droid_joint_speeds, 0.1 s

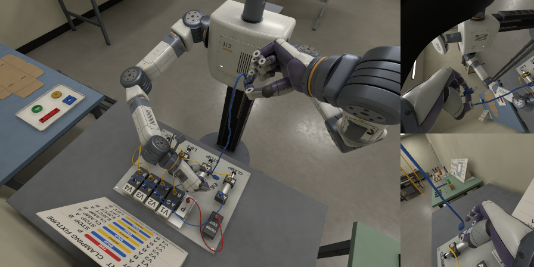R joints 70 18 -78 73 119 -48 6, 537 125 210, -59 54 -60, 68 73 -1, 20, tips 15 22 124, 15 71 126, 7 44 74, -10 40 66, -21 40 59. L joints 98 33 -42 69 143 -109 -109, 484 136 610, 22 -79 -57, 97 26 0, 3, tips 18 -33 106, 18 -56 109, 7 -45 62, -10 -43 56, -22 -42 51. Torso joints 764. Base. Camera 814 210 897, -51 -26 -82, -50 87 3

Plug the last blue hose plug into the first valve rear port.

[-0.01, 0.02, -0.01, 0.07, -0.03, 0.03, 0.04, 0.79, 0.000, 0.000, 0.000, 0.000, 0.000, 0.000, 0.000, 0.000, 0.000, 0.000, 0.000, 0.000, 0.000, 0.000, 0.000, 0.00, 0.00, 0.00, 0.00, 0.00, 0.00, 0.00, 1.00, 0.000, 0.000, 0.000, 0.000, 0.000, 0.000, 0.000, 0.000, 0.000, 0.000, 0.000, 0.000, 0.000, 0.000, 0.000, 0.000, 0.000, 0.000, 0.00]
